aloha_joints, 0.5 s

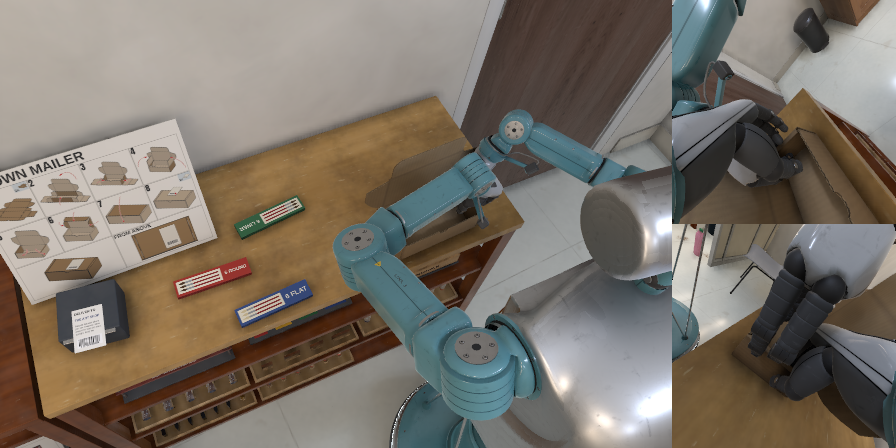R joints 50 21 -47 74 75 -76 -63, 494 -87 835, 0 0 -100, -6 100 0, 3, tips 16 33 123, 21 51 125, 4 51 125. L joints 70 11 -83 92 55 -62 -5, 443 -72 884, 18 16 -97, -14 98 14, 46, tips 15 -20 124, 22 -88 126, 4 -74 125. Torso joints 326. Base. Camera -40 516 1964, 45 -23 -87, -40 -91 3
[1.216, 0.192, -1.451, 1.610, 0.959, -1.088, -0.096, 0.48, 0.015, -0.020, 0.124, 0.022, -0.088, 0.126, 0.004, -0.074, 0.125, 0.865, 0.368, -0.812, 1.292, 1.314, -1.328, -1.092, 0.03, 0.016, 0.033, 0.123, 0.021, 0.051, 0.125, 0.004, 0.051, 0.125, 0.326, 0.000, 0.000, 0.000]

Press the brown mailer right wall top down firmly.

[1.244, 0.399, -1.357, 1.800, 1.158, -1.100, -0.130, 0.65, 0.015, -0.009, 0.124, 0.021, -0.087, 0.126, 0.004, -0.085, 0.125, 0.861, 0.366, -0.815, 1.286, 1.310, -1.325, -1.095, 0.00, 0.019, 0.067, 0.106, 0.018, 0.027, 0.112, 0.005, 0.036, 0.116, 0.325, 0.000, 0.000, 0.000]
